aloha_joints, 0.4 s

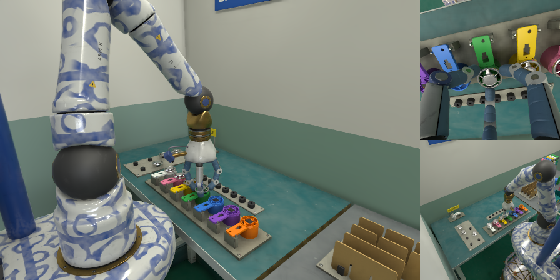R joints -63 14 -58 137 18 37 -57, 353 43 51, 0 -2 -100, 67 74 -1, 37, tips 0 -26 146, 22 13 147, -25 14 146. Torso joints 457. Base. Camera -41 -468 416, 61 73 -32, 77 -64 -1
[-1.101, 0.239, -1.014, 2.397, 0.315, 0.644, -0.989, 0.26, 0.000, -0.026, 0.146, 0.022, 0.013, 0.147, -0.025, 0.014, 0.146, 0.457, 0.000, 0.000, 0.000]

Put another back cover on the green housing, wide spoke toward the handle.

[-1.097, 0.241, -1.011, 2.398, 0.320, 0.641, -0.993, 0.25, 0.000, -0.026, 0.146, 0.022, 0.012, 0.147, -0.024, 0.014, 0.146, 0.457, 0.000, 0.000, 0.000]
